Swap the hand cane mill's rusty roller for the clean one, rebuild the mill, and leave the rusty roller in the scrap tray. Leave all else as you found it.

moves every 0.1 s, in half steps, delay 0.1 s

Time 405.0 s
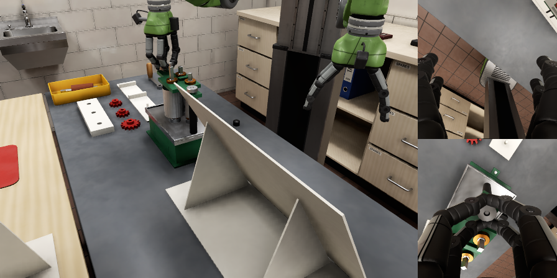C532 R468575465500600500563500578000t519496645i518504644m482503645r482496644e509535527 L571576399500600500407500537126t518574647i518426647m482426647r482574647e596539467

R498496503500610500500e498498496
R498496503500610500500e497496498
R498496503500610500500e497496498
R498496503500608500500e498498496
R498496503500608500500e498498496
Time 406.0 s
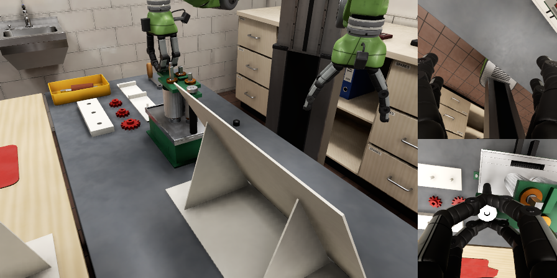C532 R467575465500600500544500410000t519496644i518504644m482503645r482496644e509535527 L571576398500600500407500537126t518574647i518426647m482426647r482574647e596538467

R500496504500610500500e498498496
R500496504500610500500e499498497
R500496504500610500500e499496497
R500496504500608500500e499498497
R500496504500608500500
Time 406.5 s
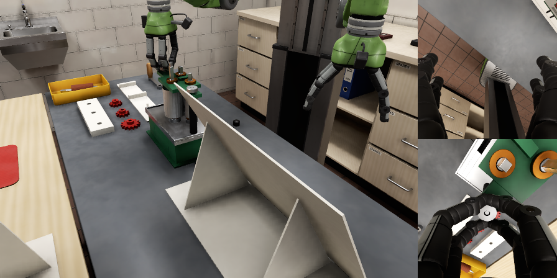C532 R467576465500600500457500410000t519496644i518504644m482503645r482496644e509535527 L571576398500600500407500537126t518574647i518426647m482426647r482574647e596538467

R500496504500610500500e496510495
R500494504500610500500
R500494504500602500500
R501496503499566502500
hold
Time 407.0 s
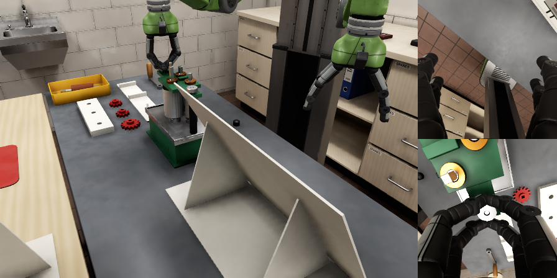C532 R467576465500600500400500492000t519496645i518504644m482503645r482496644e508539526 L571576398500600500407500537126t518574647i518426647m482426647r482574647e596538467

R501494503500504500500
hold
hold
hold
hold
hold
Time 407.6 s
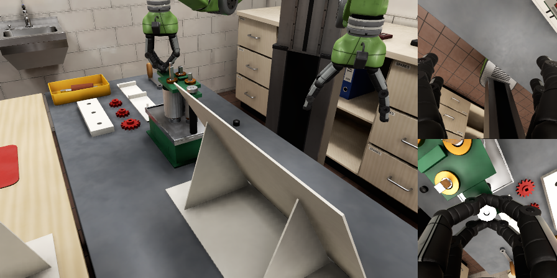C532 R467576465500600500400500497000t519496645i518503644m482503645r482496644e508539526 L571576399500600500407500537126t518574647i518426647m482426647r482574647e596538467

R501492505
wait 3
Ri500492496r500509496
Rt499503498i500495497m500495497r500505497
Rt499495500i500504500m500504500r500496500
Rt499490502i500510502m500511502r500490502
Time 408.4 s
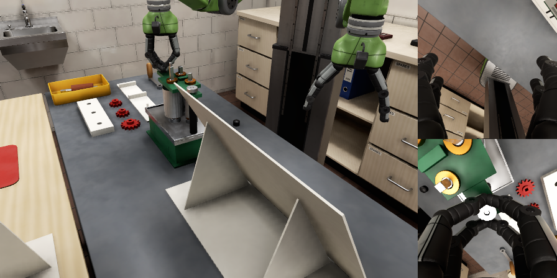C532 R467575465500600500400500497000t519495645i518504645m482503645r482496645e509539526 L571576398500600500407500537126t518574647i518426647m482426647r482574647e596538467

Rt499490502i500511502m500512502r500489502
Rt499491502i500510502m500512502r500489502
Rt500495501i500508501m500505501r500495501
Rt500499500i500503500m500501500r500499500
R500500500500494500500t500501500i500499500r500501500
